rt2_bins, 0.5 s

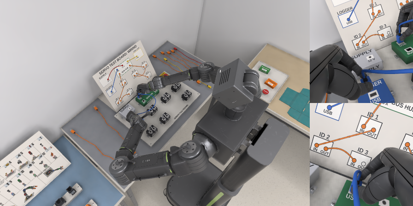R 644 -43 848, 9 41 -91, 100 -7 6, 2, tips 13 28 104, 14 47 106, 6 38 52, -8 36 47, -18 35 43. L 527 100 879, 9 -40 -91, -100 -6 -7, 2, tips 15 -28 104, 14 -48 105, 6 -38 52, -8 -36 47, -18 -35 43. Base. Camera -27 519 2067, 38 -40 -84, -75 -67 -2

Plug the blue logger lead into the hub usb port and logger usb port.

0 129 128 126 128 128 128 255 128 128 128 128 128 128 128 128 128 128 128 128 128 128 128 128 128 128 128 128 128 255 128 128 128 128 128 128 128 128 128 128 128 128 128 128 128 128 128 128
